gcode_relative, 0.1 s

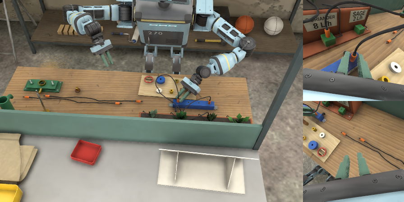R 487 -287 214, 40 41 -82, 71 -70 0, 21. L 585 125 57, 63 -62 -48, -70 -71 0, 21. Base. Camera 1728 70 1398, -64 -6 -77, -9 100 -1

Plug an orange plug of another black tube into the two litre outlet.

T2 G91 G1 X-0.4 Y1.7 Z-0.2 A0.0 B0.0 C0.0 S26.8
